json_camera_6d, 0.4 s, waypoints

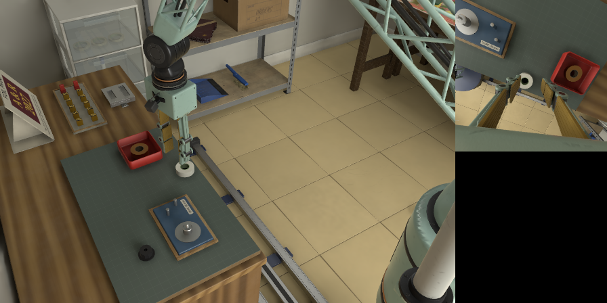R -152 -4 1243, -2 74 67, -71 -48 51, 61. Camera 921, 0 -75 -67
{"arm": {"position": [-0.152, -0.004, 1.243], "rotation": [-0.700, 0.472, -0.536, -0.714, -0.480, 0.510], "gripper": 0.061}}

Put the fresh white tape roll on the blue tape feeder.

{"arm": {"position": [-0.142, 0.010, 1.247], "rotation": [-0.681, 0.489, -0.546, -0.733, -0.453, 0.508], "gripper": 0.061}}
